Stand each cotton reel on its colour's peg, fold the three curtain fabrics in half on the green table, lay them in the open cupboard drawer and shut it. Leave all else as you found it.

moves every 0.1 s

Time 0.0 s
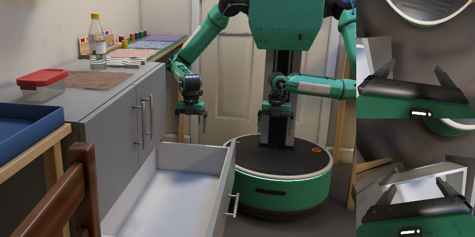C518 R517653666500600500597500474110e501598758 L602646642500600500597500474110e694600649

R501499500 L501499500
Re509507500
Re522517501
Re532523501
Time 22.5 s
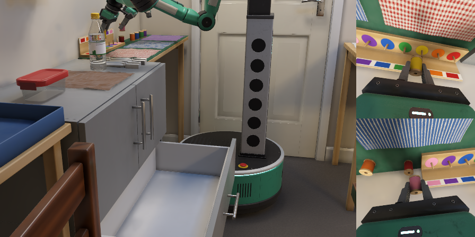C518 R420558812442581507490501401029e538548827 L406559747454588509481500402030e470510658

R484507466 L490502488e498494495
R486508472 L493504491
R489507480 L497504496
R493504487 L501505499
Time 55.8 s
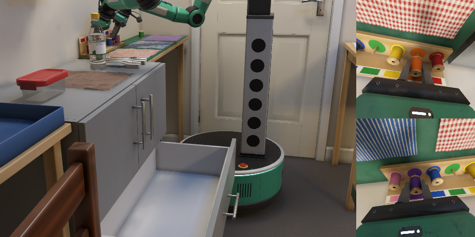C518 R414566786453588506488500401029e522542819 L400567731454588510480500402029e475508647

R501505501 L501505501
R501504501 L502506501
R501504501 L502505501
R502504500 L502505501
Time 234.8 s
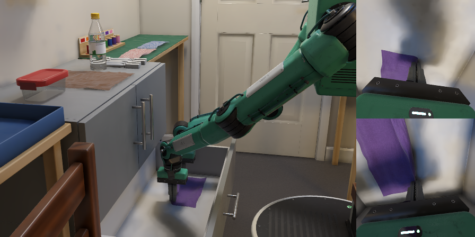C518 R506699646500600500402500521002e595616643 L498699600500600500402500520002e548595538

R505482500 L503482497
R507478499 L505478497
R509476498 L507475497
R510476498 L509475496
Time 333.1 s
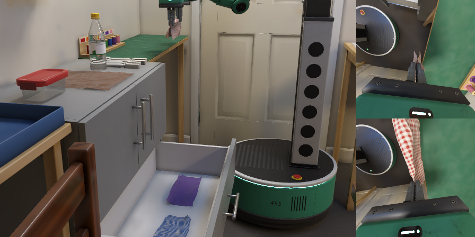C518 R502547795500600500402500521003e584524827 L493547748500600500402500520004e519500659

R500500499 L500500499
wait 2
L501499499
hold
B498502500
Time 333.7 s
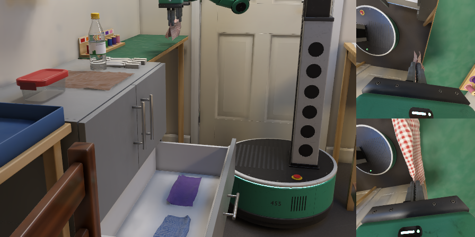C518 R501547795500600500402500521003e584524826 L493547748500600500402500520004e519500658

B494509500
B488518500
B482527500
R502497495 B476536500
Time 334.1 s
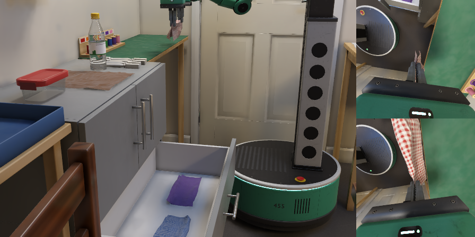C518 R504547788500600500402500521003e587524819 L496547741500600500402500520004e522500650

B471543500
B468548500
B465552500
B464554500
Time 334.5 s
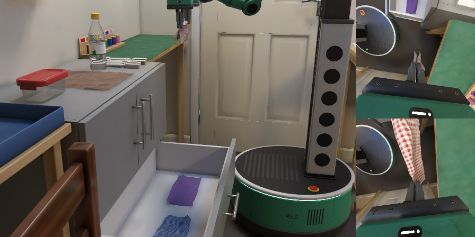C518 R514547764500600500402500521003e596524796 L505547717500600500402500520004e531500628

B463555500
B464554500
B465552500
B468547500
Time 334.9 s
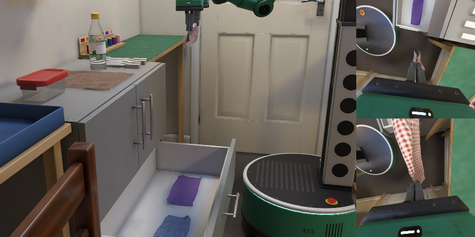C518 R524547738500600500402499521003e606524770 L515547691500600500402500520004e542500602

B472541500
B478534500
B483526500
B489516500
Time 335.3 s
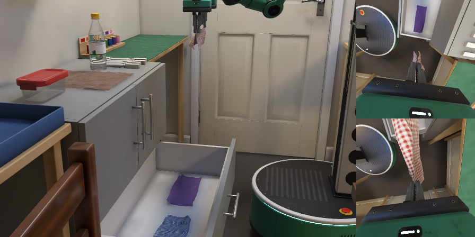C518 R531547721500600500402499521003e613524752 L522547674500600500402500520004e548500585

B495507500
B499506500
B500514500
B500526500
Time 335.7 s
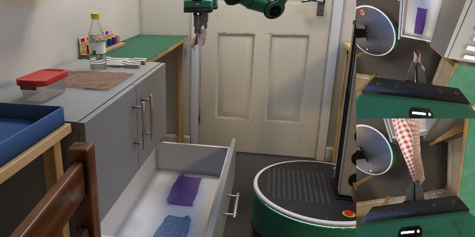C518 R531547718500600500402500521003e613524748 L522547671500600499402500520004e549500580

B499537500
B498546500
B498554500
B498560500
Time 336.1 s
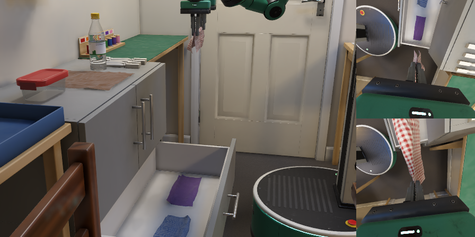C518 R528547698499600500402499521003e610524729 L519547651500600500402500520004e545500561

B498563500
B498565500
B498566500
B498566499
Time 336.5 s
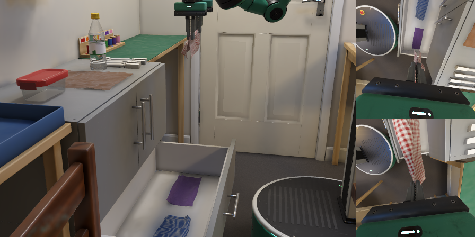C518 R523547670500600500402500521003e605524702 L514547623500600500402500520004e540500534

B499562499
B499556500
B498549501
B498540500
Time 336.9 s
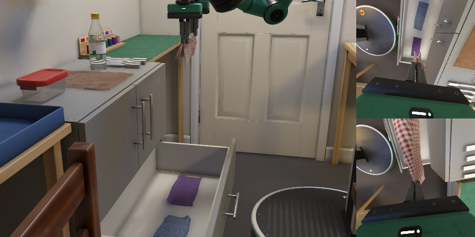C518 R518547645500600500402500521003e600524677 L509547598500600500402500520004e536500509

B499530500
B500519500
B500509500
hold
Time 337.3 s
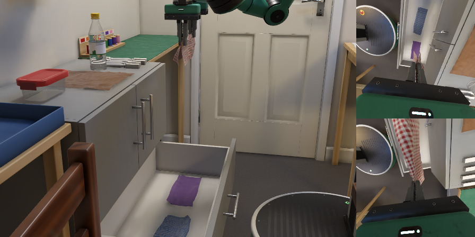C518 R516547636500600500402500521003e599524668 L507547589500600500402500520004e534500500

hold
hold
hold
hold
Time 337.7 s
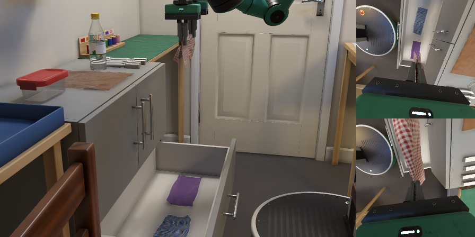C518 R516547637500600500402500521003e599524668 L508547590500600500402500520004e534500500

hold
hold
hold
hold
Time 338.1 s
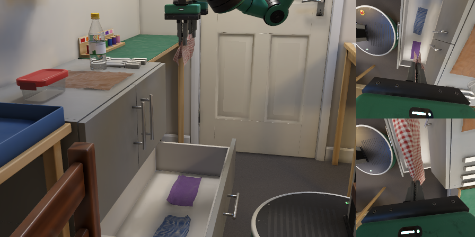C518 R516547637500600500402500521003e599524668 L508547590500600500402500520004e534500500

hold
R501500499 L501500499
R501503500e498503500 L501503499e500504501
R501507500e498508500 L501507500e500508501
R501511500e498512500 L501511500e499512501
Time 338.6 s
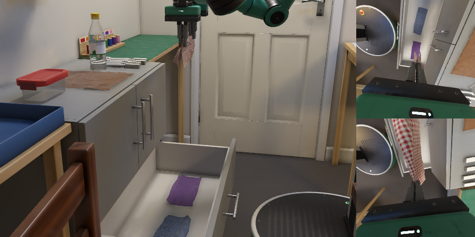C518 R516549637500600500402500521003e599526668 L508549590500600500402500520004e534502500

R501514499e498515499 L500514500e499515501
R501518499e498518499 L501518499e500519501
R501521500e499520499 L501521499e500521501
R501524500e500521499 L501524499e501522501
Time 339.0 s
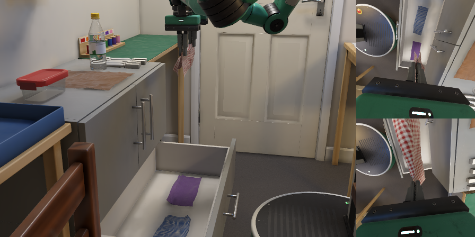C518 R516557637500600500402500521003e599534668 L508557590500600500402500520004e534509500

R501523500e499520500 L501523500e501521501
R501522500e499520500 L501522500e500521501
R500520500e498520500 L501520499e500520501
R501519499e498520499 L501519499e500520501
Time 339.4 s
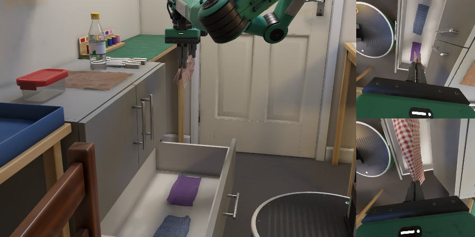C518 R516567637500600500402500521003e599543668 L508567590500600500402500520004e534519500

R501517499e498519500 L500517499e499519501
R501519500e498520500 L501519500e499520501
R500520500e498521500 L501520500e500521501
R501521500e499521499 L501521500e500522501
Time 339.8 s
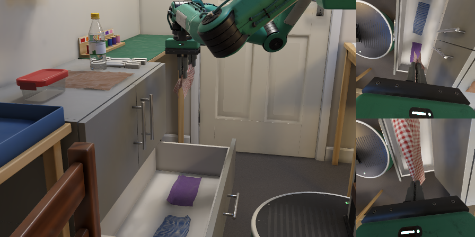C518 R516576637500600500402500521003e599552668 L508576590500600500402500520004e534528500

R501520500e499520499 L500520499e500521501
R501519500e498520500 L501519499e500520501
R501520499e498520500 L501520499e500520501
R501519500e498520500 L501520500e500520501
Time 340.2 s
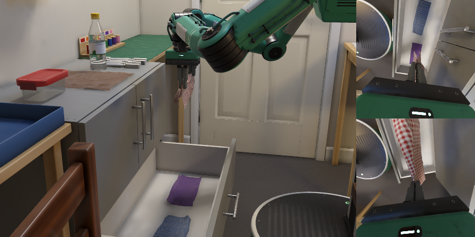C518 R516585637500600500402500521003e599561668 L508585590500600500402500520004e534537500

R501519500e498520500 L501519500e500520501
R500520500e498520499 L501519500e500521501
R500520499e498520499 L500519499e500520501
R501518499e498520500 L501519499e499520501
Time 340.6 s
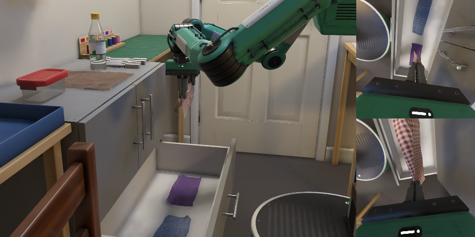C518 R516594637500600500402500521003e599570668 L508594590500600500402500520004e534546501

R501519500e499521500 L501520499e499521501
R501520500e499521500 L501521500e500522501
R501521500e499521500 L500520500e500521501
R501520500e499521500 L501520500e500521501
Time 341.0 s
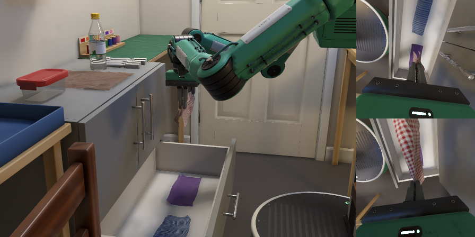C518 R516603637500600500402500521003e599579668 L508603590500600500402500520004e534555501

R501521500e499521499 L501521499e500521501
R500520499e499520499 L501520499e500521501
R500520499e499520500 L500520499e500520501
R501519500e499520500 L501519500e500520501
